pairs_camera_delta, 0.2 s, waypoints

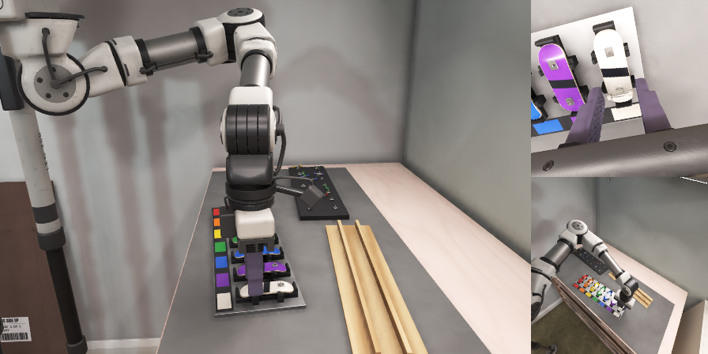R -18 150 586, 2 95 32, 14 31 -94, 34. Base. Camera 375, -2 -95 -31

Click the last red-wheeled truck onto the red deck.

position x=+0 y=-3 z=-1 rotation rx=-0.1 ry=+0.1 rz=-0.4 | base forward=+0 left=+0 turn_left=+0.0
